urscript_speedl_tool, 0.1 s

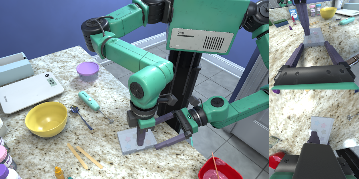R 37 504 335, 0 100 0, -29 0 96, 0. L 84 526 374, -91 32 -26, -28 0 96, 76. Camera 539, 3 66 75, 100 -4 0

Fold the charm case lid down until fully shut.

speedl(in_tool([0.022, 0.014, -0.128, 0.00, 0.00, 0.00]), a=5) # right
rq_move(254) # right
speedl(in_tool([-0.001, -0.005, 0.002, 0.02, -0.02, -0.02]), a=5) # left
rq_move(5) # left
